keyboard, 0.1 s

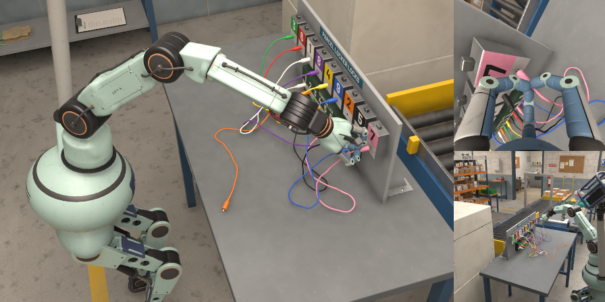R 290 1054 1065, 67 73 17, -70 69 -19, 1, tips 0 -6 129, 9 3 133, -9 4 133. Base. Camera 2088, -4 70 72, 100 6 0

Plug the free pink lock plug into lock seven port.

> d4 f1 w1 x1
